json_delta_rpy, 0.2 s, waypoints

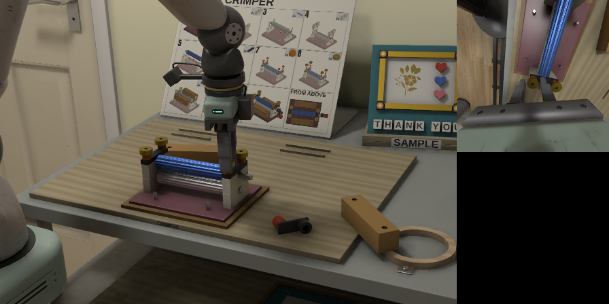R 370 -252 111, 0 0 -100, 96 29 0, 30. Camera -659 -831 611, 81 45 -38, 47 -88 -5

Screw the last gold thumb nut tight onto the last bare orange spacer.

{"arm": {"position": {"x": 0.4, "y": 0.7, "z": 0.0}, "rotation": {"roll": 0.0, "pitch": 0.0, "yaw": 27.6}}}
